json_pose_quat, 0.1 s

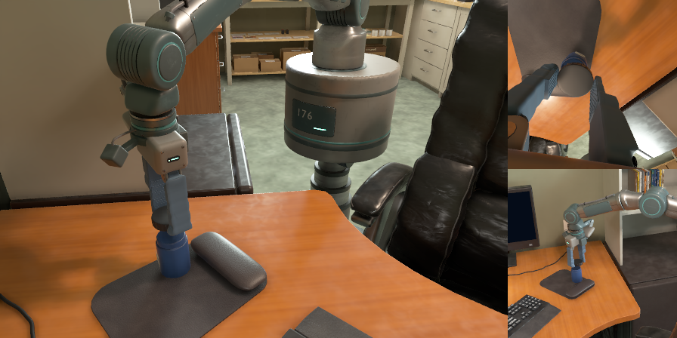R 781 81 107, -3 -9 -100, -28 -96 9, 54. Camera 1096 528 468, -68 -55 -48, -63 78 -1
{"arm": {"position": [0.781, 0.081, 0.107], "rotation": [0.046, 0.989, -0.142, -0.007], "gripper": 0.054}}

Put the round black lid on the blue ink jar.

{"arm": {"position": [0.788, 0.083, 0.099], "rotation": [0.046, 0.993, -0.108, -0.006], "gripper": 0.044}}
